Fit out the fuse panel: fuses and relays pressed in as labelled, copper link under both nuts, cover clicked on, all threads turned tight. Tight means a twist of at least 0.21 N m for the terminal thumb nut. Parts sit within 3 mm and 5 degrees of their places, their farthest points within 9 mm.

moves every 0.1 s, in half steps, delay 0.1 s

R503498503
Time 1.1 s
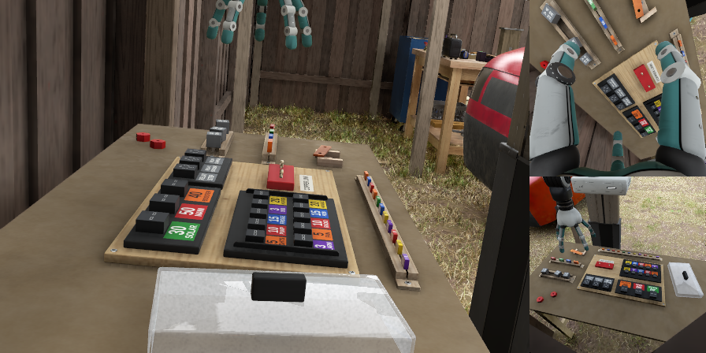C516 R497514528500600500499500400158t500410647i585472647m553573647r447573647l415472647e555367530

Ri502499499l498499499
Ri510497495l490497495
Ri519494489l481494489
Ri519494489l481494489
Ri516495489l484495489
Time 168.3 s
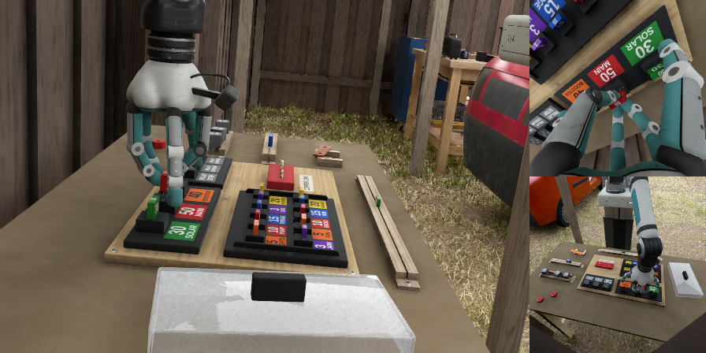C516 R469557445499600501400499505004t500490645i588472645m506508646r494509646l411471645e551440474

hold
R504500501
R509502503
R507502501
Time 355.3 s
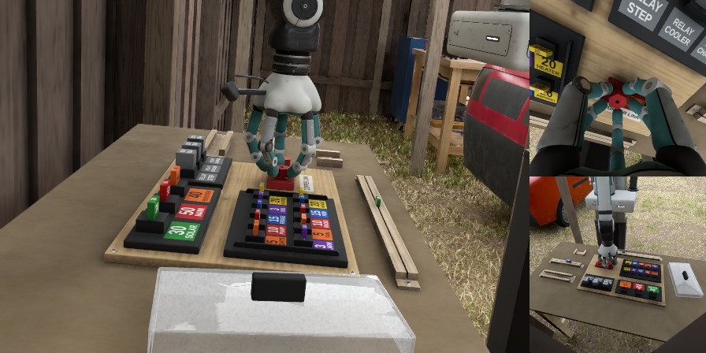C516 R510563492500600500534500594038t500474646i525492646m516522646r484522646l475491646e550407503

R503498503500394500500
R501498501500394500500m499499500
R501498501500392500500
R501498501500392500500
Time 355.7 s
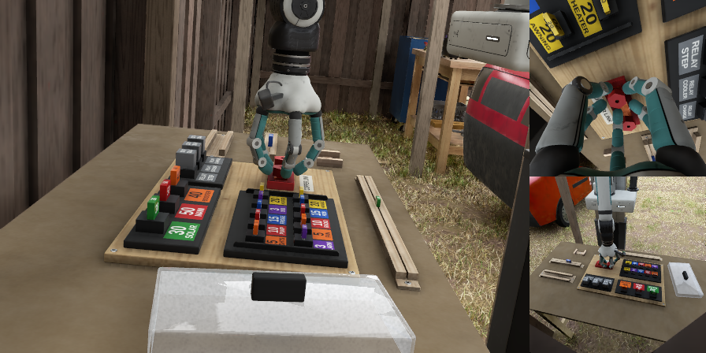C516 R510563492500600500458500591038t500474647i525492646m516522647r484522647l475491646e550407503

R503500503500392500500
R503500503500394500500
R503498503500394500500
R501498501500392500500
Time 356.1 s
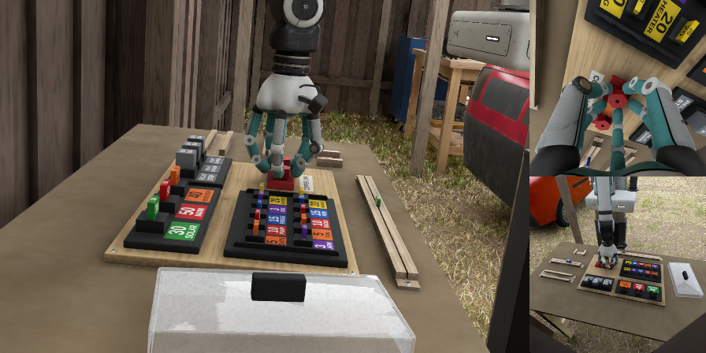C516 R510563492500600500406500534037t500474647i525492646m515521646r484522647l475491646e550407503

R501498501500392500500
R501498501500394500500
R501498501500394500500
R501498501500392500500
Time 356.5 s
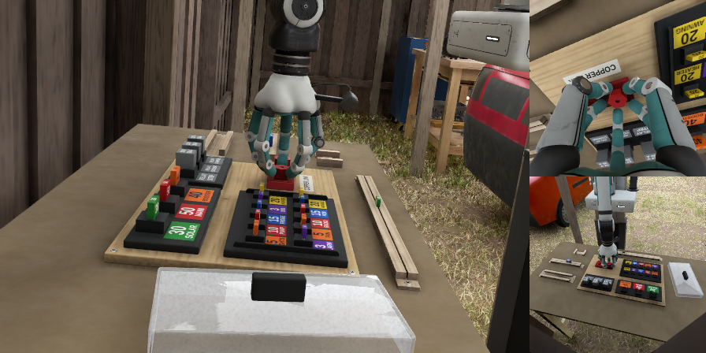C516 R510563492500600500410500457037t500474647i525492646m515521646r484522647l475491646e550407503

R501498501500392500500
R503498503500394500500
R503498503500394500500
R501498501500392500500
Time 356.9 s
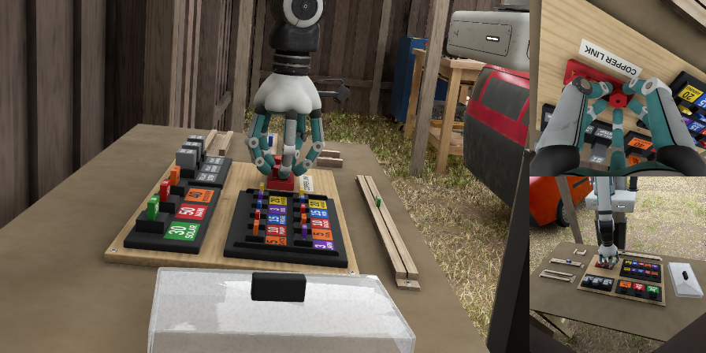C516 R510563492500600500467500406037t500474647i525492646m515521646r484522647l475491646e550407503

R501498501500392500500
R501498501500394500500
R501498501500394500500
R501498501500392500500
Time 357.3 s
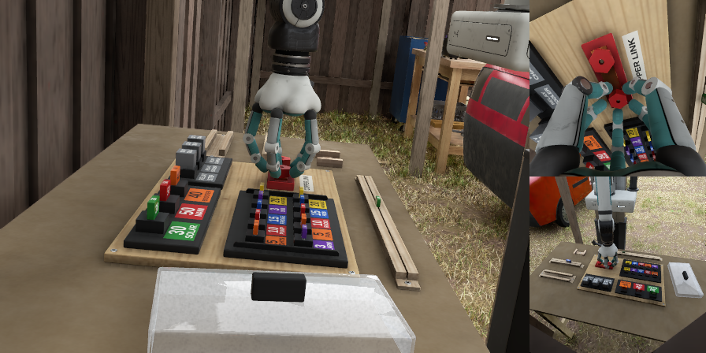C516 R510563492500600500543500410037t500474647i525492646m515521646r484522647l475491646e550407503

R503498503500392500500
R503498503500394500500
R501498501499394501500
R501498501499394501500
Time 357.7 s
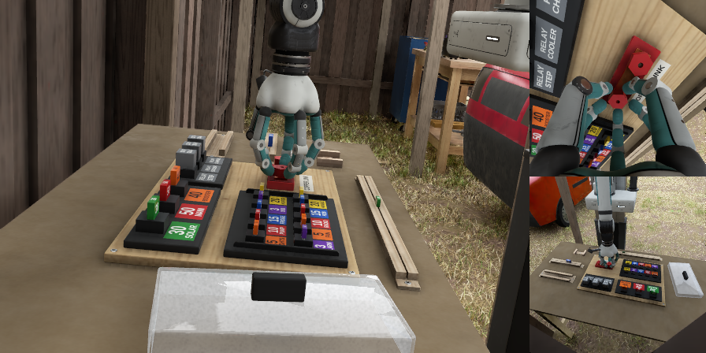C516 R510563492500600500594500467037t500474647i525492646m515521646r484522647l475491646e550407503

R503498503500420500500
R503498503500462500500
hold
hold
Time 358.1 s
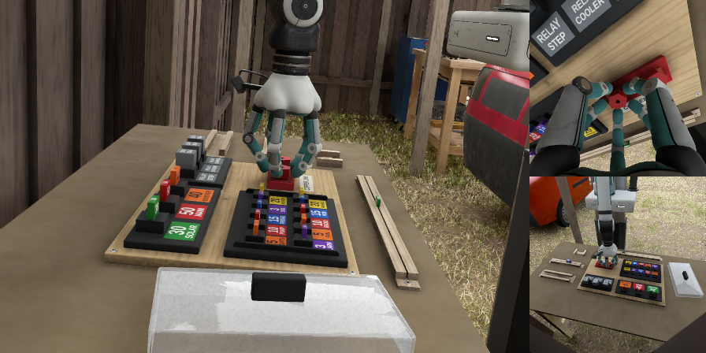C516 R510563492500600500600500503037t500474647i525492646m515521646r484522647l475491646e550407503

R501498501500500500500
hold
Rt500502500i499501500m499499500r501498499l501501500
R501498501500502500500t500505500i496501500m497496500r503495499l504502500
Rr503496500
R503498503500504500500t500505500i496501500m497496500r503496500l504501500
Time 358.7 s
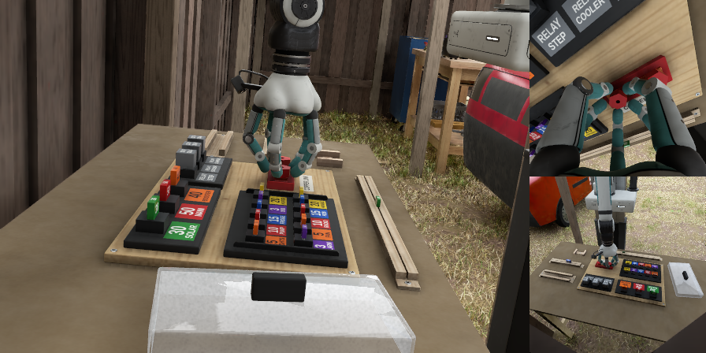C516 R510563492500600500600500502032t500476647i523492646m514520647r486520646l477492646e550407503

R503498503500516500500t500505500i496502500m497496500r501499500l504501500
R501498501500552500500t500505500i496502500m497496500r500501500l504501500
R501500501499586501500t500500499i496502500m500499500l504502500
R501500501499604501500t500499499i498501500m499500499l502501500
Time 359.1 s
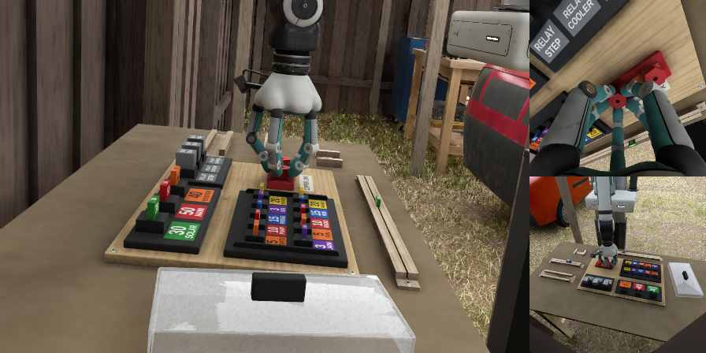C516 R510563492500600500597500477027t500481647i519494647m513517648r487519647l480494647e550407503

R501500501500608500500t500506498i494502497m493493496r505493497l506502497
R501498501500608500500t500511496i488504493m489488492r509487493l513504493
R503498500500608500500t500514493i483507489m485484489r511484490l518505489
R501498499500608500500t500513493
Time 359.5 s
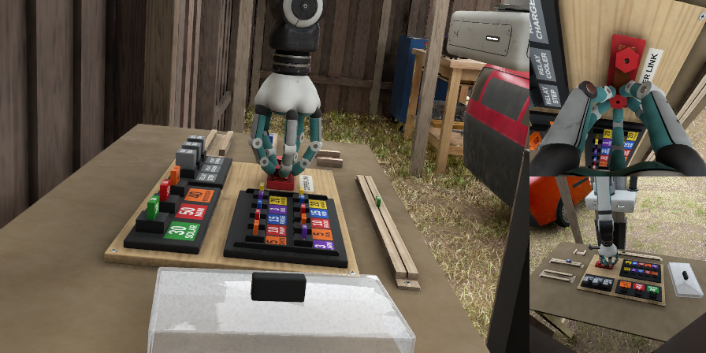C516 R510563493500600500552500415024t500482647i517492646m515515647r488517646l482495646e550407503

R501498501500608500500l517503490
R501498501500608500500i485509490m483488489r507486491l516502491
R503496500500608500500i485511491m481489489r506485492l516500492
R501496499499608501500i486512491m479490489r504484492l516498492
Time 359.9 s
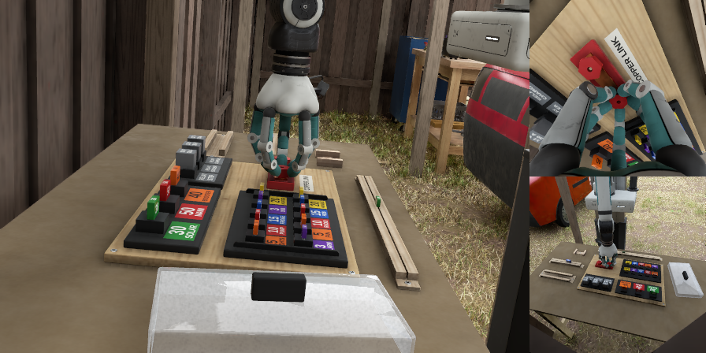C516 R510563493500600500477500403024t500482646i516490646m518512647r492518645l483498645e550407503

R501498499499610501500i487514491m477491489r503484493l516496492
R499496499499596501500t500514492i490517491m476493489r501482492l518491492
R499496501500568500500i492523492m480493490r498482493l519487491
R500496503500546500500i491518491m482495491r495482493l521484491
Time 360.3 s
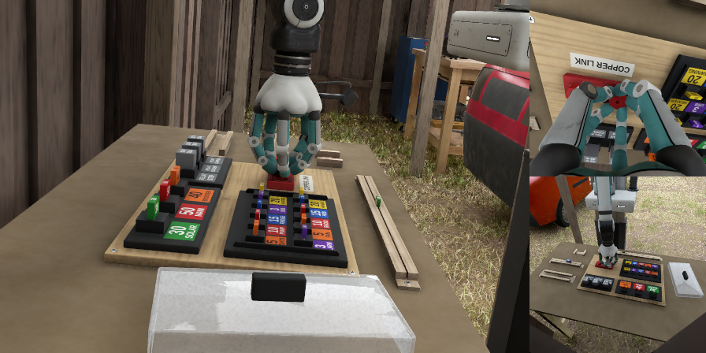C516 R510563492500600500420500441021t500481647i515490645m514510645r496518644l480504645e550407503

R500496503500538500500m481496492r494481494
R503498503500492500500i490517492m481497493r493481494
hold
hold
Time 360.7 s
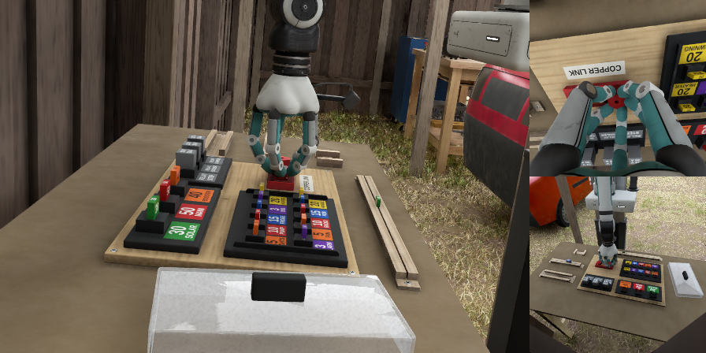C516 R510563492500600501416501446020t500481647i516494645m513511645r494518645l479503645e550407503

hold
Rt501516491i489512491m482497492
R501498501500500500500
hold
hold
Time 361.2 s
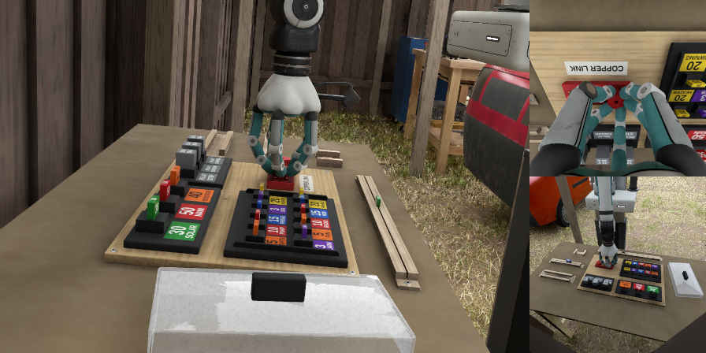C516 R510563492500600501417501445020t500481647i516495645m512511645r493517645l479502646e550407502

hold
R501498501500500500500t501516491i490511493m483497493r496481493
hold
hold
hold
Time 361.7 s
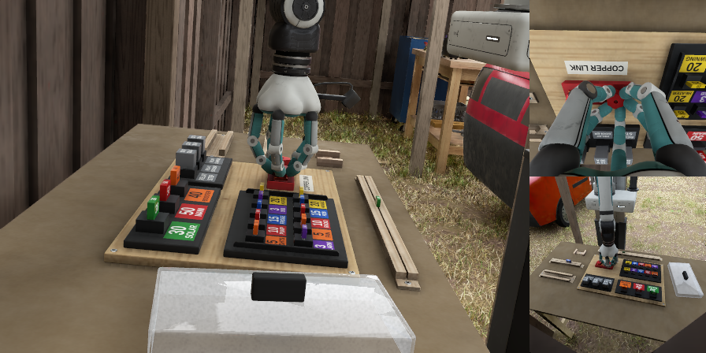C516 R510563491501600501417501444020t500480647i517496645m511512645r493517645l479502646e550407502

Ri490506494m488495494r500485494l521491491
R501498504499506501500t500507497i496504498m495498498r500494498l509498497
R503498506499508501500t500499500i501500500m501500500r499500500l500500501
R503498506r499500500l499499500
Rt500499500m499501500r498500500
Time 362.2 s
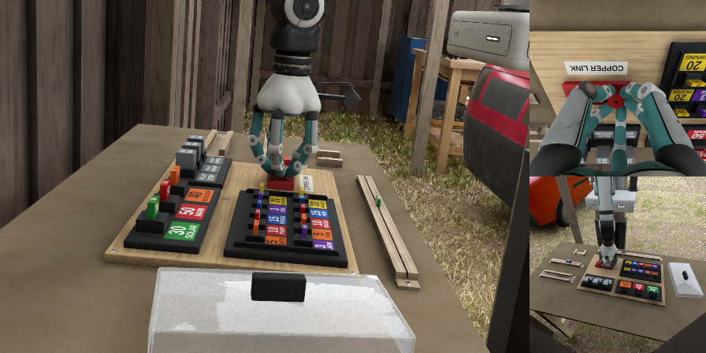C516 R510563492500600500416500446024t500479647i518495646m513512646r493519646l478503646e550407503

Rt500499500i500500499m499501500l499498500
Rt500498500i501500500m499502500r498500500l498498500
Rt500494499i506498500m502507499r494503500l495495500
Rt500493499i510497500m504511499r490506500l492493500
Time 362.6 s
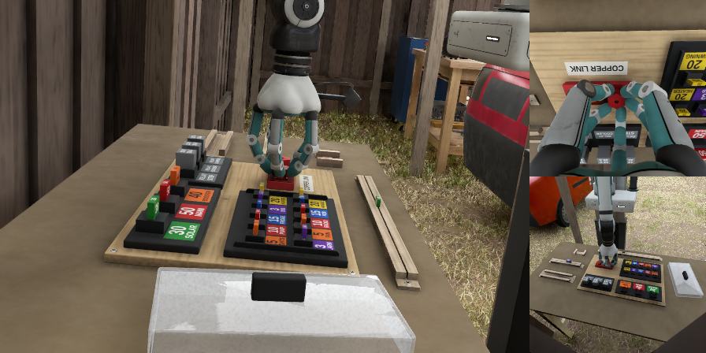C516 R510563492500600500416500446028t500477647i520494646m514515646r491520646l475501646e550407503

Ri508497500m505512499r489506500l495491500
Ri505498501m503506501r494503501l499493501
R501498501i501499501r498500501
hold
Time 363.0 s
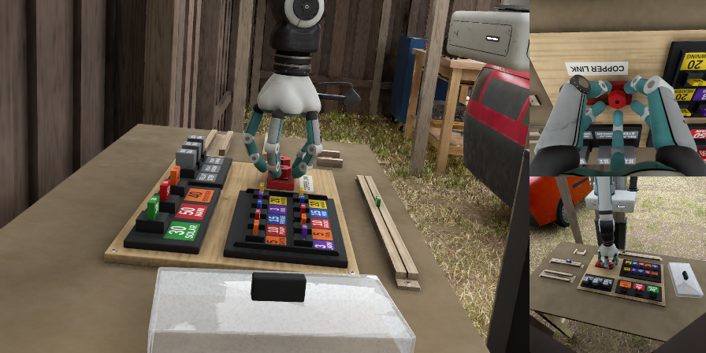C516 R510563492500600500415500447044t500471646i527491646m518524646r482525646l472492647e550407503

hold
Rm499499500r501499500
R501494501
R501492501
R503482503
R503470503
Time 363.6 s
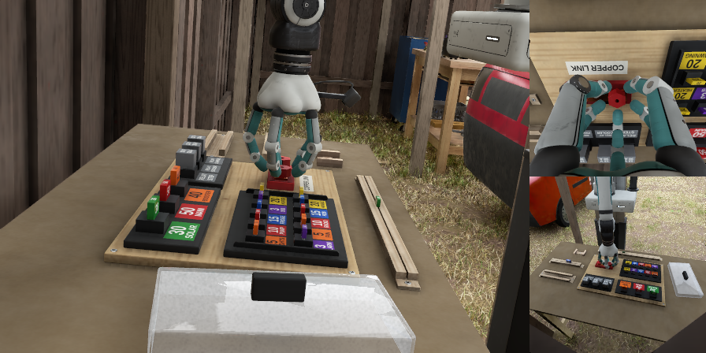C516 R510562492500600500415500447042t500471646i527491646m517523646r483523646l472492647e551406503

R501458501
R501452501
R501462501
hold
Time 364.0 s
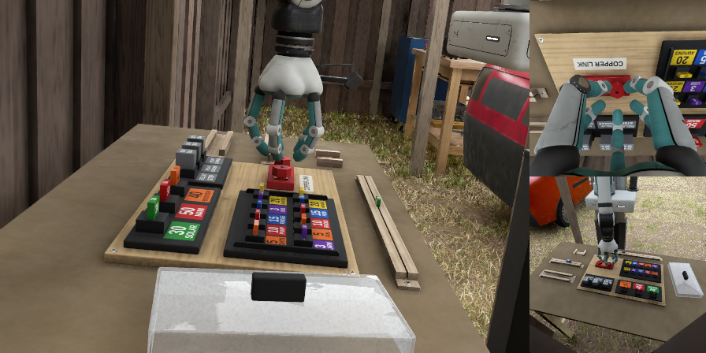C516 R510553492500600500415500447042t500471646i527491646m517523646r483523646l472492647e557400505

hold
hold
hold
hold
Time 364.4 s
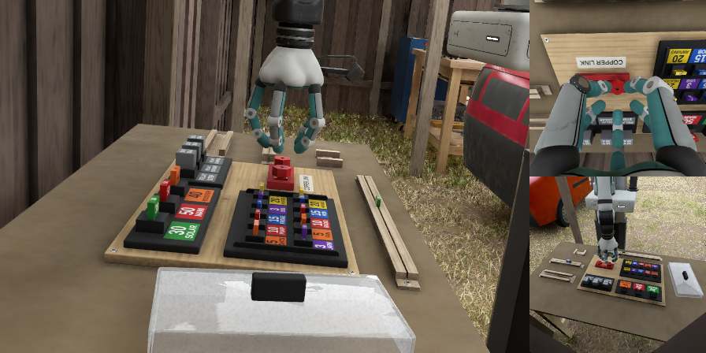C516 R510553492500600500415500447042t500471646i527491646m517523646r483523646l472492647e557400505

R503500503
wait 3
Rt500499501i502499501m501501501r499501501l499499500
Rt500488504i514496504m507510504r493510504l484494505
Rt500471506i538488505m520527506r481527506l459486504
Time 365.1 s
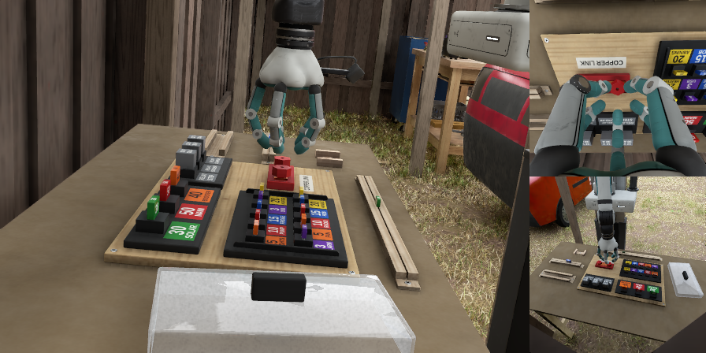C516 R510553492500600500415500447046t500469648i530490648m518525647r482525648l470490648e557400505

Rt500452502i573476490m527537502r473537502l437479495
Rt500453497i565479485m528538497r472539497l431477480
Rt500468495i545485483m521528494r479528494l456486483
Rt500482495i519494488
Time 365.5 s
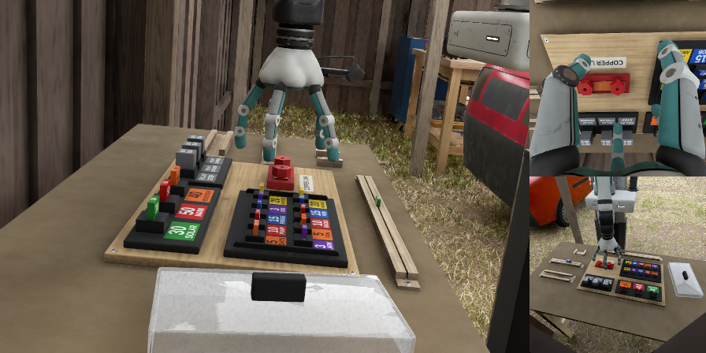C516 R510553492500600500415500447148t500417649i599468640m548565649r452566649l399467639e557400505

Ri512496491l489497491
Ri509497492l491497493
Rt500499500
Rt500504501m499499500r500499500
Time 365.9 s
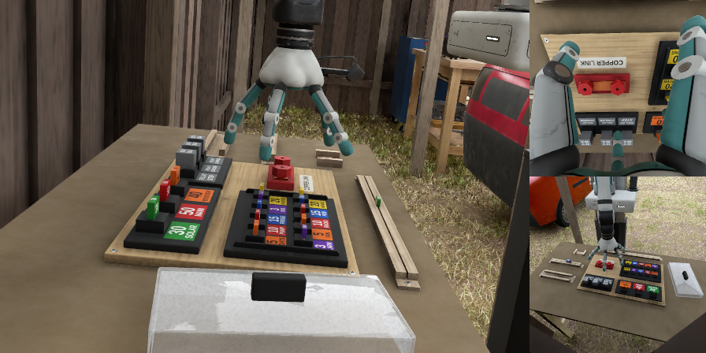C516 R510553492500600500415500447158t500409646i611464630m553572647r447572647l388464630e557400505

R501486499500504500500t500511500m497496500r503497500
R501472490500508500500t500513500m495494500r505494500
R501472476500516500500t500510500m494492500r506492500
R501482459500528500500t500507500m494492500r506491500
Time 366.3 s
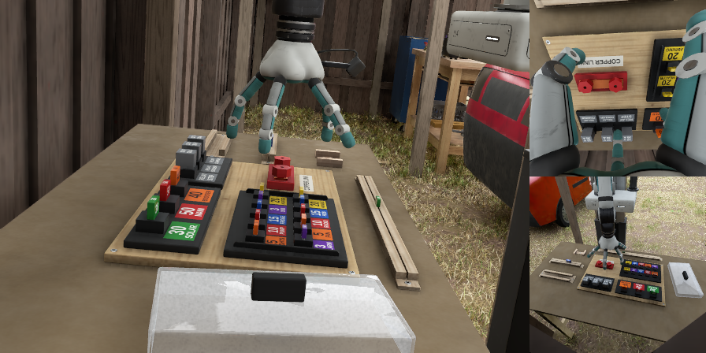C516 R510549489500600501412500452145t500422647i613463629m548566647r452566647l387463629e560398504

R498492445500534500500t500506500m494491500r506491500
R496496435500536500500m493491500r506491500
R496498432497538500500t500505500m493491500r506491500
R498498431497538500500t500505500m493491500r506491500
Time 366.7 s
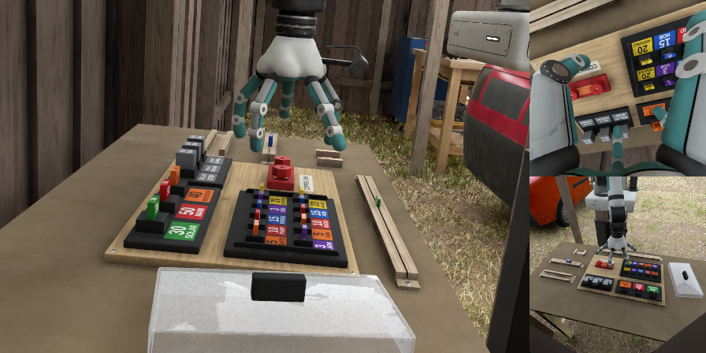C516 R509548476500600501403500477124t500428647i613463629m540556647r459556647l387463629e560400498

R498498431499536501500t500506500m493491500r507491500
R498498431500536500500t500507500m493491500r507491500
R498498431500536500500t500508500m493490500r507491500
R495498431497536500500t500508500m493490500r507491500
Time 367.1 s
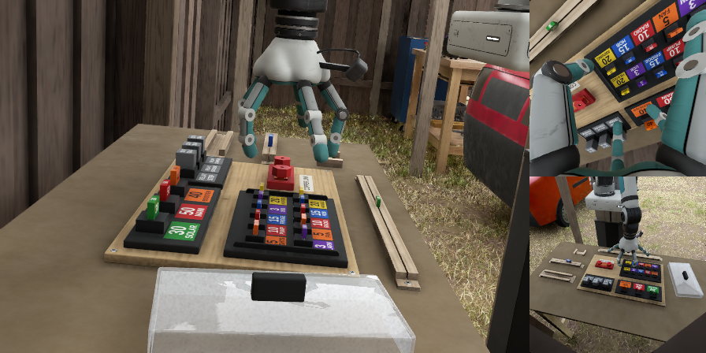C516 R508548461500600501400500504101t500436647i613463629m532545647r467545647l387463629e560403490

R498498431497536500500t500508500m493490500r507491500
R498498431499536501500t500508500m493490500r507490500
R498496431500536500500t500509500m493490500r507490500
R498498431500538500500t500510500m493490500r507490500
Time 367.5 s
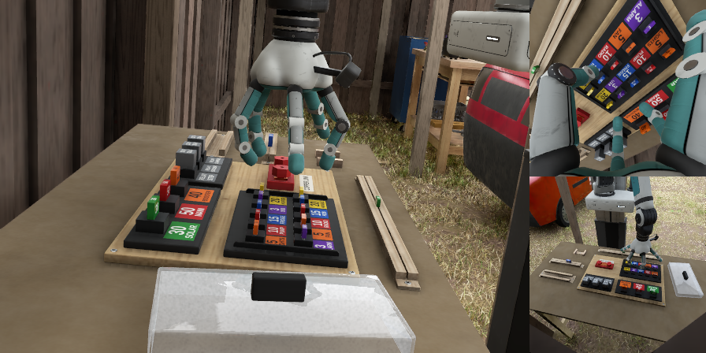C516 R507548445500600500405500531076t500446647i613463629m524534647r475535647l387463629e560406483

R498498431499538501500t500511500m493490500r507490500
R496498432499536501500t500511500m493490500r507490500
R498496434497536500500t500511500m493490500r507490500
R498496431497536500500t500511499m496495499r504495499
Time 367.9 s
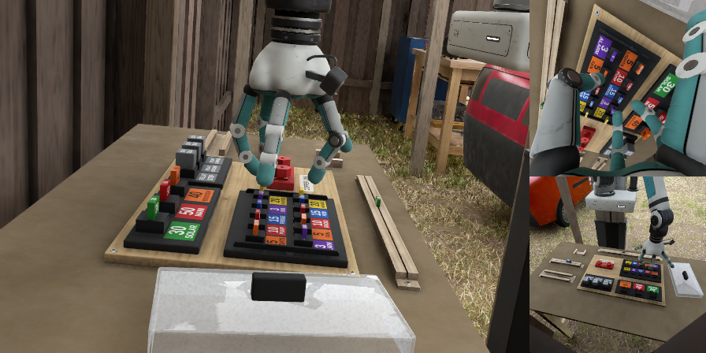C516 R506548430500600500417500556050t500460647i613463629m517523647r483524647l387463629e560411476

R498498431500536500500t500511499m497496499r504495499
R498498431500536500500t500512500
R498498431499536501500t500508500r501499500
R498496431499536501500t500509496i497501503m493491496r507491496l503501502
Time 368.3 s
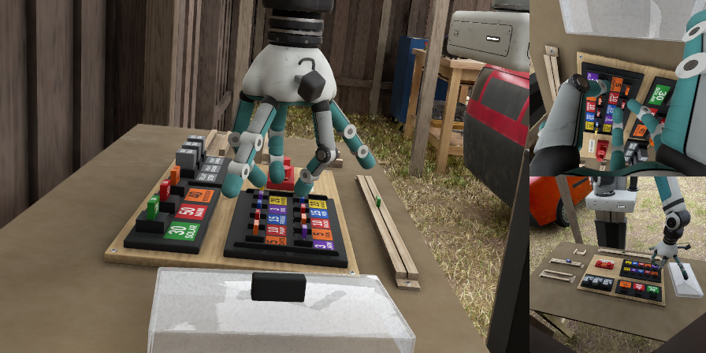C516 R505548415500600500435500576034t500473647i613463629m514519646r486519646l387463629e560417469

R498496431499538501500t500501500i500500501m500499500r500499500l500500499
R496498432497538500500t500502501l499500499
R496498432499536499500t500507498i499500501m497496498r503496498l500500501
R496498432500536500500t500499501i500500499m501502501r499502501l499500499
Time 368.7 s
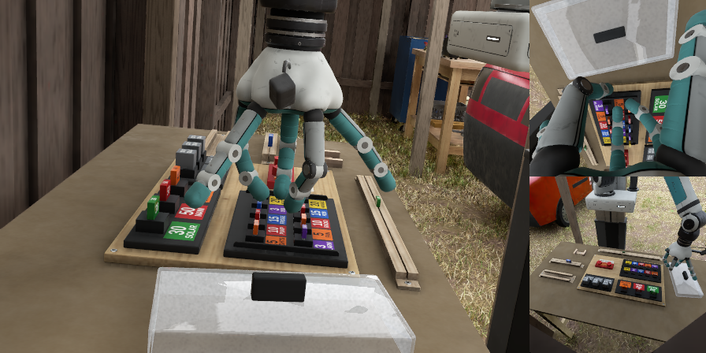C516 R504548400500600500458500591027t500477646i611464631m512517645r487517646l387464629e560425462

R498498431499536501500t500500501m501502501
R498500434499536501500t500497502i503499497
R499510443499534501500
R499522455500530500500l500499500
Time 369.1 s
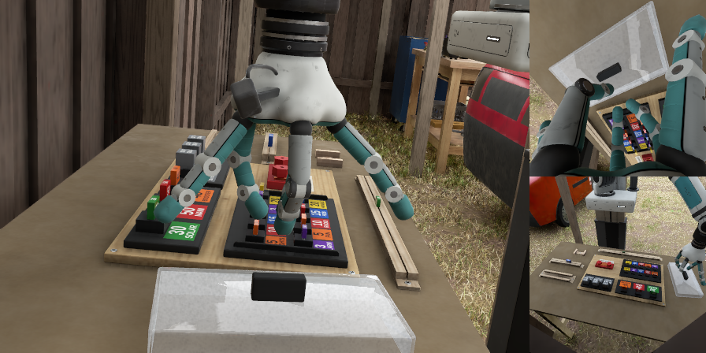C516 R503549385500600500483500599029t500477647i610464632m513518646r487518646l388464629e559436455

R501528473500520500500l500500501
R501530490i503499497
R501520499l500500501
R501510501
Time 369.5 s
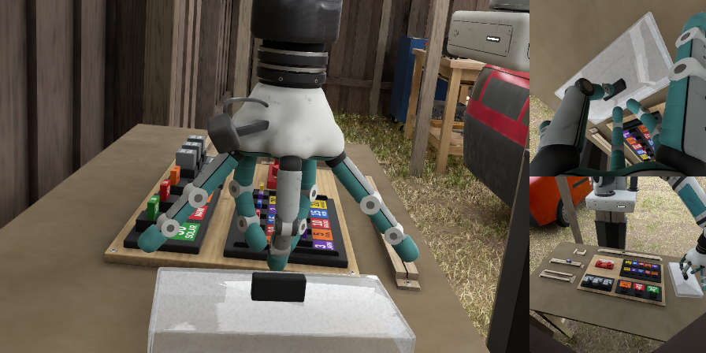C516 R503555381500600500492500600029t500477646i611464631m513518646r487518646l387463629e559443452

hold
Rl499500499
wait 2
R507510504
R511524503
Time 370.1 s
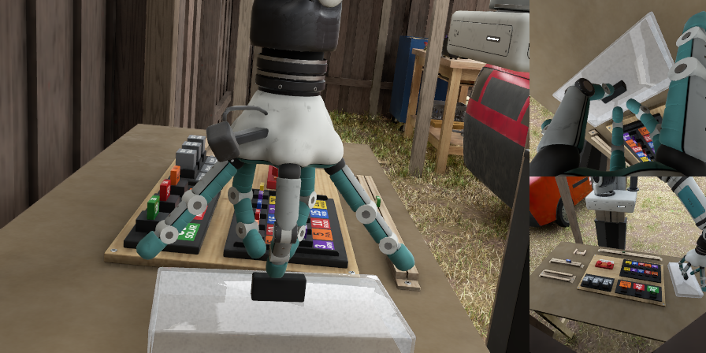C516 R503556381500600500492500600029t500477646i612464630m513518646r487518646l389464631e559444452

R510530501
R504526501
R503514503
R501504504
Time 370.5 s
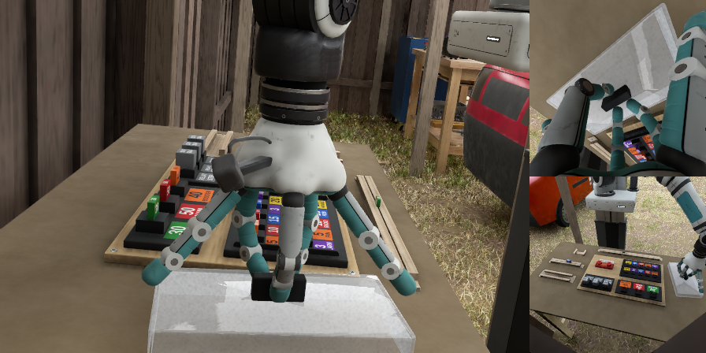C516 R504562381500600500492500600029t500477646i612464630m513518646r487518646l389464631e558447451

hold
hold
R501498501
hold
hold
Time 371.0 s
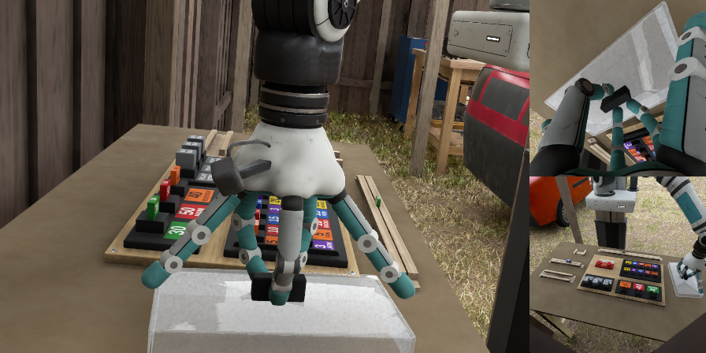C516 R504562381500600500492500600029t500477646i612464630m513518646r487518646l389464631e558447451

R503498503
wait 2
R504498501t500502500i501500499m499499500r501499500
R506498500t500505500m497496500r503496500
hold
R503498503497498500500t500505500m497496500r503496500
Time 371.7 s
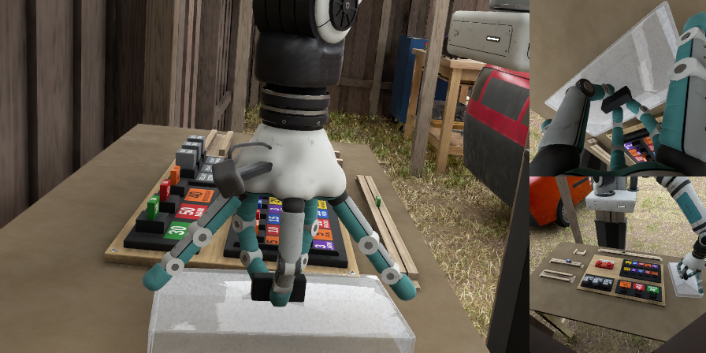C516 R505563381500600500492500600025t500480647i611464631m512517647r488516647l389464631e559447451

Rt500505500m497496500r503496500
R503498503500500500500t500505500m497496500r503496500
Rt500505500m497496500r503496500
Rt500499500m497496500
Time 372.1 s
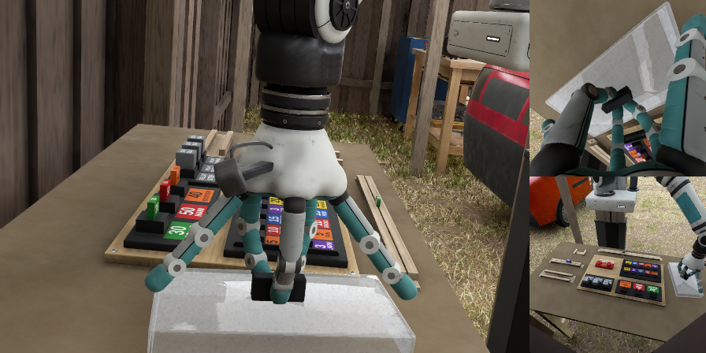C516 R505563381500600500492500600015t500485647i610464631m509513647r491513647l389464631e558447451

Rt500507496m496495496r504494496l499499499
Rt500520487i499500500m490486489r510485489l501500501
Rt500531477i496501503m485479481r515478481l504501503
R501494501t500532474i494502505m485477479r516477479l507502506
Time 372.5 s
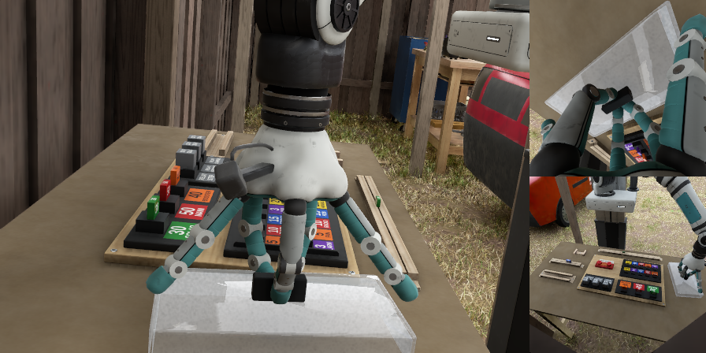C516 R505563381500600500492500600010t500487646i607465634m507511646r493511646l390464632e558447451

R500490503t500531475i495502504r515476479
R500482503t500530476i497501502l506502505
R503468503i498500501l505502504
R503452503m486476480l505502503
